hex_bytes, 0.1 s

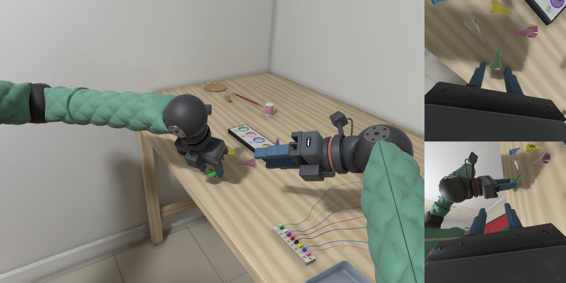R 108 346 549, -81 36 47, 56 72 40, 41. L -5 455 673, 24 89 39, 86 0 -51, 40. Camera 482, 0 49 87, 100 0 0

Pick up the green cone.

800800800800800800A158057FB824800800800A23
